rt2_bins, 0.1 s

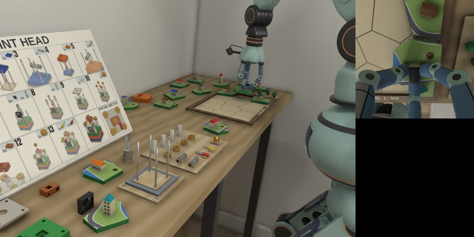R 330 -166 64, 1 1 -100, -48 -87 -1, 14, tips 0 -16 146, 14 7 146, -11 6 145. Base. Camera -28 1026 380, 45 -82 -36, -86 -50 7

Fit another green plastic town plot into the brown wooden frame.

0 128 128 124 128 128 128 255 128 128 128 128 128 128 128 128 128 128 128 128
